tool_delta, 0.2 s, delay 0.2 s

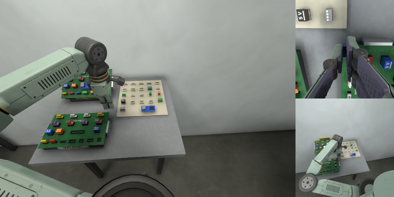R -168 435 382, 0 100 1, 6 1 -100, 5. Base. Camera 529, 0 72 69, 100 0 0

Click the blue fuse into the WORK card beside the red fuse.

R409568499499500499495 B500500500
